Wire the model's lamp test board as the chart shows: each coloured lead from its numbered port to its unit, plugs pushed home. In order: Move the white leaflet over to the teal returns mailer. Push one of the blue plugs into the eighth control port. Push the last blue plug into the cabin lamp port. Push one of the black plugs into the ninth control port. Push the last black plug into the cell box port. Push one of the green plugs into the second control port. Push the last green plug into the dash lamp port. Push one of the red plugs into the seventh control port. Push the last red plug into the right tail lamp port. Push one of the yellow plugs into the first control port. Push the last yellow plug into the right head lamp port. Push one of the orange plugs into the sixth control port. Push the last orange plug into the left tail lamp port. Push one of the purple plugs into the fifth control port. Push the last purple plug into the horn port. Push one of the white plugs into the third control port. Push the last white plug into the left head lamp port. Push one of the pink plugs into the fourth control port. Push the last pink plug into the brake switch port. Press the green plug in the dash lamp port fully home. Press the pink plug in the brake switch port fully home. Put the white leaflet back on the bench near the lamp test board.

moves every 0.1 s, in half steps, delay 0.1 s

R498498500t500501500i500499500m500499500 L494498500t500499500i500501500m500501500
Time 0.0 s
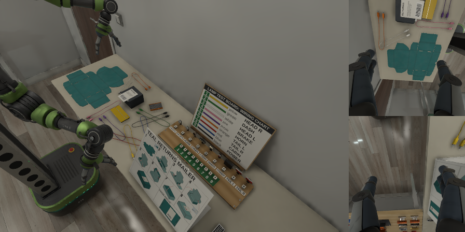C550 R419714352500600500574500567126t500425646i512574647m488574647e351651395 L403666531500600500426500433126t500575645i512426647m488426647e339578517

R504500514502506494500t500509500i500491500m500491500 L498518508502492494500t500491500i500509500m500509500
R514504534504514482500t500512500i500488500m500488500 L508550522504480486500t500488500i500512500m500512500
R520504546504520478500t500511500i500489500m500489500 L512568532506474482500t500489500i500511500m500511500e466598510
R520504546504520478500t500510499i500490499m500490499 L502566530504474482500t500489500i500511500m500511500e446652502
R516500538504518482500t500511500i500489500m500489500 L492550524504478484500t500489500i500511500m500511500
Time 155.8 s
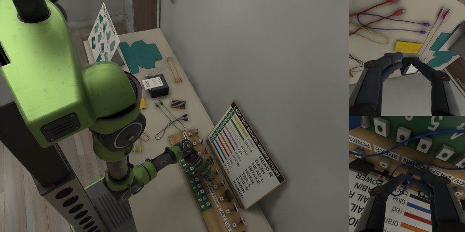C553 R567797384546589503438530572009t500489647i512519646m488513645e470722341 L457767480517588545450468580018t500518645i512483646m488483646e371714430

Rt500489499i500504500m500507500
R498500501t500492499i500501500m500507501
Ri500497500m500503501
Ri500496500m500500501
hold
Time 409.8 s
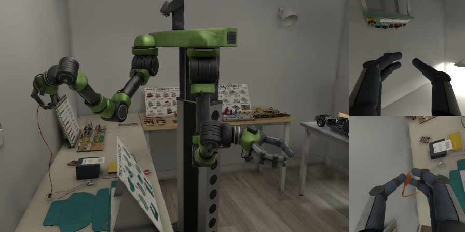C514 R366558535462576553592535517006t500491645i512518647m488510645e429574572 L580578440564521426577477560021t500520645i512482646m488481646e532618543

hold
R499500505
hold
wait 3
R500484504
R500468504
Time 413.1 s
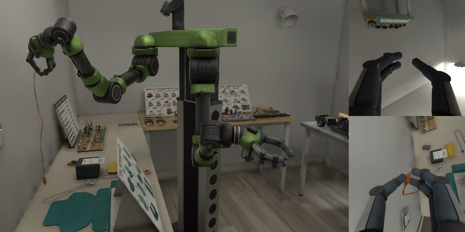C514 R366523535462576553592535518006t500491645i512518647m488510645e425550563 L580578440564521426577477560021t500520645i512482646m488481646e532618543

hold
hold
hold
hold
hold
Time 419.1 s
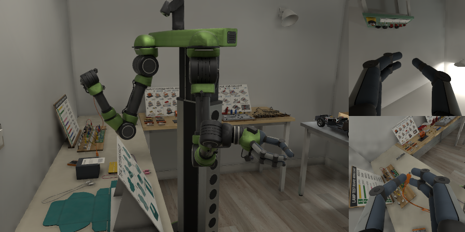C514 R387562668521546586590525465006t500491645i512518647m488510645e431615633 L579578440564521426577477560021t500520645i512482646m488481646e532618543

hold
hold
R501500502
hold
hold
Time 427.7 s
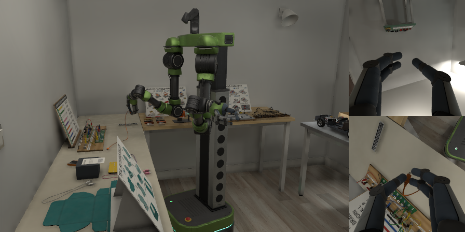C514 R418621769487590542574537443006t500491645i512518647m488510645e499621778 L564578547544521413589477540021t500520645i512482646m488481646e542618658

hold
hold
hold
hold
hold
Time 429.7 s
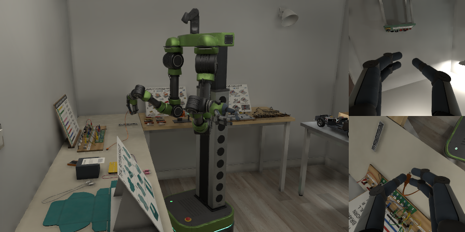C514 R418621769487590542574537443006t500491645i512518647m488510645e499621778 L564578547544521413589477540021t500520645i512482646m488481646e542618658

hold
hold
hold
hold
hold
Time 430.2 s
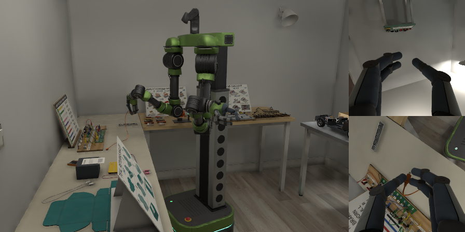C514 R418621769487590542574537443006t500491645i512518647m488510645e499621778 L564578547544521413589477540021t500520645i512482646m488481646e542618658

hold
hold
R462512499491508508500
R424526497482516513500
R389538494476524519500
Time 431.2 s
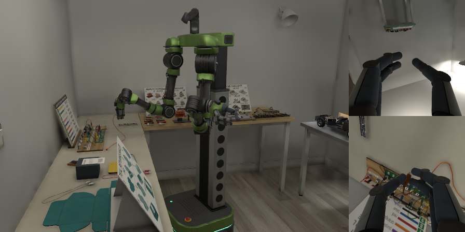C514 R391630767480594529554535424006t500491645i512518647m488510645e485620771 L563578547544521413589477540021t500520645i512482646m488481646e542618658

R370530501482524532500
R368530502481520535500
R371536502481518539500
R379542504481514539500
R414560504487510529500
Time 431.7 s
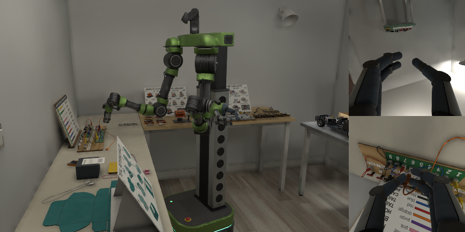C514 R365637766464591521534534412006t500491645i512518647m488510645e470616767 L564578547544521413589477540021t500520645i512482646m488481646e542618658

R453572503
R482574501
R497562502
R501540502499500503500
hold
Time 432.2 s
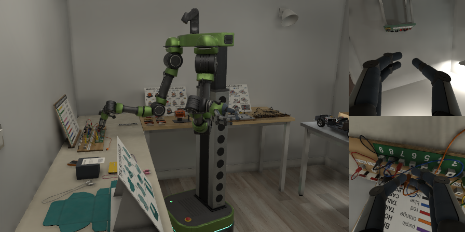C514 R356649766456588519528533410006t500491645i512518647m488510645e467615767 L564578547544521413589477540021t500520645i512482646m488481646e542618658

hold
hold
hold
R508502502498500501500
R512508505
R512512505497498499500
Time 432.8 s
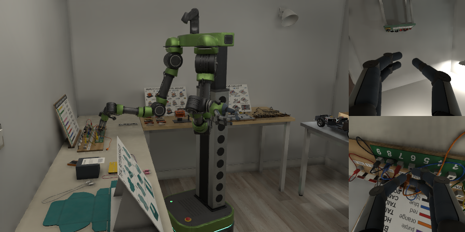C514 R357651766456588518528533410006t500491645i512518647m488510645e468616768 L564578547544521413589477540021t500520645i512482646m488481646e542618658

R509514504
R505512504
R501510502
R490506499
R479502496
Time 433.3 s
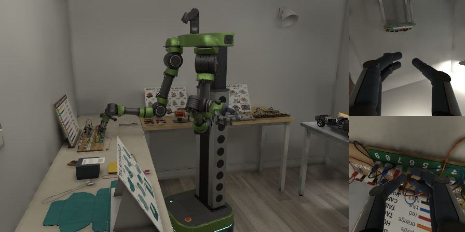C514 R358654767456588517529532410006t500491645i512518647m488510645e470616768 L564578547544521413589477540021t500520645i512482646m488481646e542618658

R475500496
R477500497
R480504498
R484510500
R486510499
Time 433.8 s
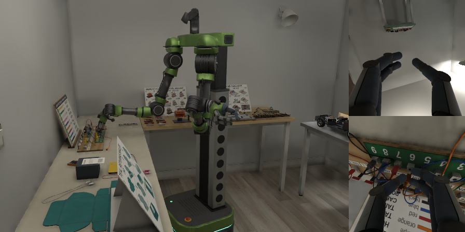C514 R353654766456588517529532410006t500491645i512518647m488510645e466615767 L564578547544521413589477540021t500520645i512482646m488481646e542618658

R486504499
R490494499
R497488499
R510488501
R521490504
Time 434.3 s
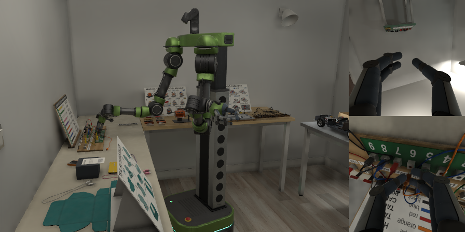C514 R351654766456588517529532410005t500491645i512517647m488510645e463614767 L564578547544521413589477540021t500520645i512482646m488481646e542618658

R529496506
R530498508
R524500505
R514502503
R507504503
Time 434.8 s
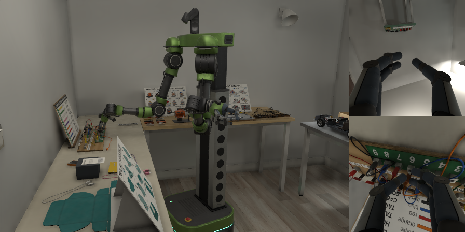C514 R356654766456588517529532410005t500491645i512517647m488510645e467615768 L564578547544521413589477540021t500520645i512482646m488481646e542618658

R502506503
R502508503
R501510502
hold
hold
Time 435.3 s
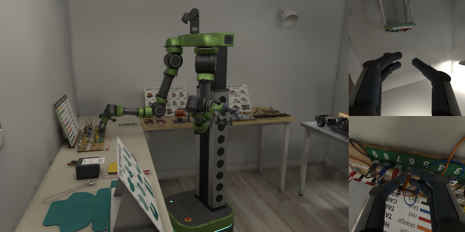C514 R356655766456588517529532410005t500491645i512517647m488510645e468616768 L564578547544521413589477540021t500520645i512482646m488481646e542618658

hold
hold
R500510504
R501514506
R503516505
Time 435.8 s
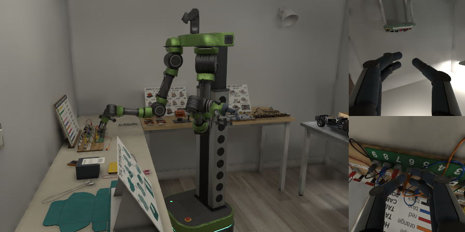C514 R356655766455588517529532410005t500491645i512517647m488510645e468616768 L564578547544521413589477540021t500520645i512482646m488481646e542618658

R504516502
R503514501
R500514500
R497512499
R497512502
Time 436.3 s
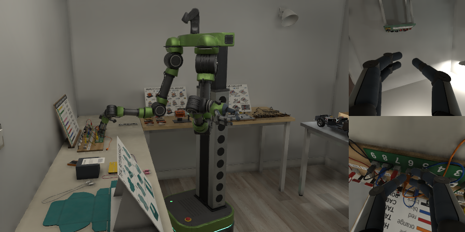C514 R356656766455588517528532410005t500491645i512517647m488510644e468616768 L564578547544521413589477540021t500520645i512482646m488481646e542618658

R496512505
R497514507
R499514505
R502516503
hold
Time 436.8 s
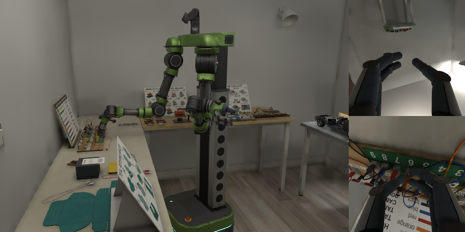C514 R356656766455588517529532410006t500490645i512517647m488509644e468615768 L564578547544521413589477540021t500520645i512482646m488481646e542618658

hold
hold
R501502502
R501496502
R500494500 L499498503
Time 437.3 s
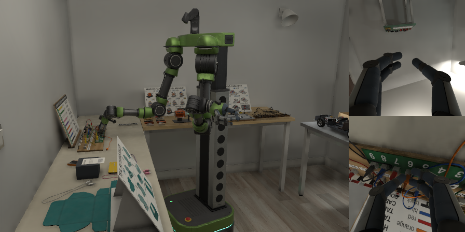C514 R356657766455588517529532410006t500490646i512517647m488509644e468616768 L564578547544521413589477540021t500520645i512482646m488481646e542618658

hold
hold
hold
Rt500509496m500486493
Rt500503499m500495498
Rt500499500i500501500m500501500
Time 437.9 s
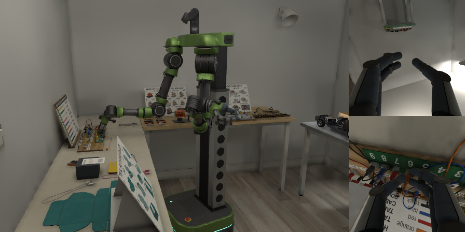C514 R356657766456588517529532410006t500490646i512517647m488509644e468616768 L563578547544521413589477540021t500520645i512482646m488481646e542618658

Rt500498500i500503500m500502500
Rt500497500m500502500
Ri500499500
Ri500497500m500501500
Ri500496500m500499500
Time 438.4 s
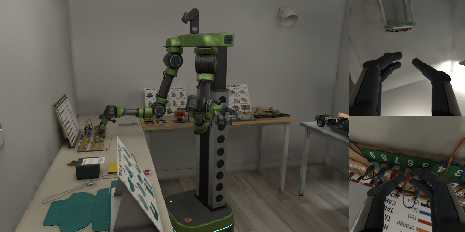C514 R356657766456588517529532410012t500486646i512519647m488512645e468615768 L563578547544521413589477540021t500520645i512482646m488481646e542618658

hold
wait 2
R504492502
R507484500
R512466497
R518448494
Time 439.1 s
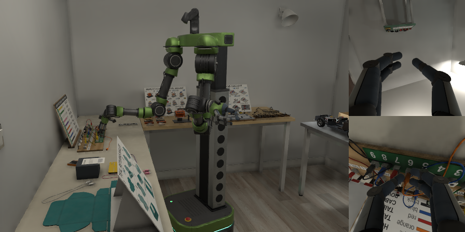C514 R356656766456588517529532410010t500486646i512516647m488512645e468616768 L563578547544521413589477540021t500520645i512482646m488481646e542618658

R524422493t500499500
R529408490501498502500t500497500m500502501
R534420487509490504500m500503501
R534448482519478505500
R530474480529468506500m500503501
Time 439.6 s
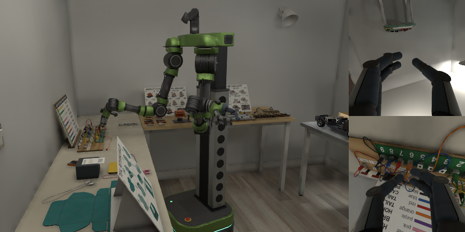C514 R360642764455588517530533410013t500484646i512516647m488513645e471616768 L563578547544521413589477540021t500520645i512482646m488481646e542618658

R526486477535464507500
R523490477535462507500
R522492475535462507500
R521494473535462507500
R520494472535462507500
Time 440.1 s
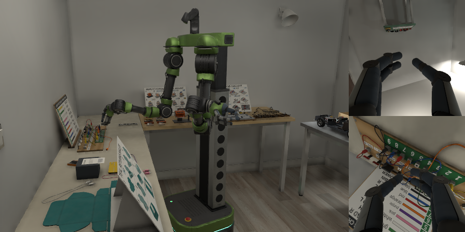C514 R365638760446581524547552428015t500483646i512516647m488515646e480619770 L564578547544521413589477540021t500520645i512482646m488481646e542618658

R519494470535462507500
R518496468535462505500
R517496466535462505500
R518496464535462505500
R520496463534462506500
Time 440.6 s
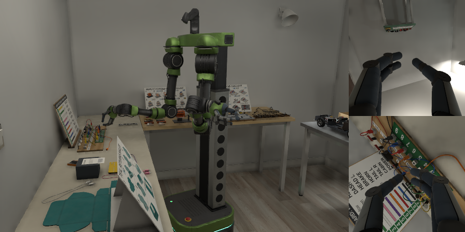C514 R369637754437573527559568457015t500483646i512516647m488515646e489620773 L564578547544521413589477540021t500520645i512482646m488481646e542618658

R520496460535462507500
R520496460535462507500
R520498455535462507500
R522498454535462507500
R522498452535462507500
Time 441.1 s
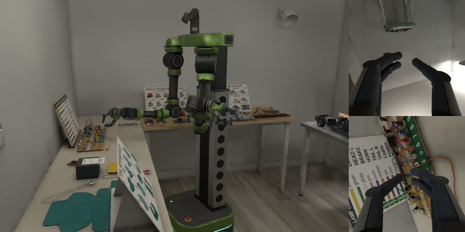C514 R372636745427563526563577490015t500483646i512516647m488515646e496621777 L564578547544521413589477540021t500520645i512482646m488481646e542618658

R524500451535462507500
R524498451535462507500
R528500449535462507500
R529500448533460508500
R531500447533460508500
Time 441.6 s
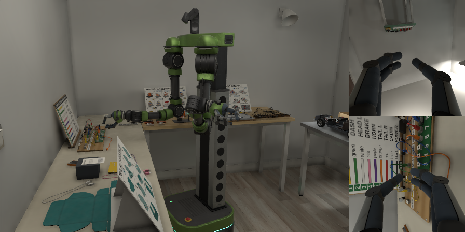C514 R377636735418554521557578524015t500483646i512516647m488515646e501621780 L564578547544521413589477540021t500520645i512482646m488481646e542618658

R533502446533460508500
R535502445533460508500
R536502444533460508500
R538502443531460509500
R540502442531460509500
